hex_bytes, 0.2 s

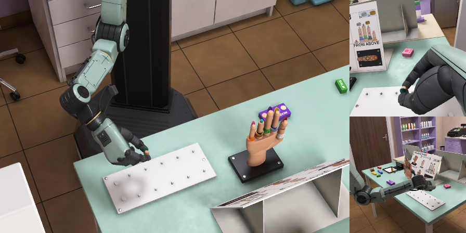R -69 1438 961, 69 71 14, 19 0 -98, 3, tips 19 39 148, 22 69 150, 8 54 75, -13 51 67. Base. Camera 1562, 1 79 61, 100 -1 0

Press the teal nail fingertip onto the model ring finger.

A2782186F7DC80F81AFFF800800800800800800800800800800800800800800800
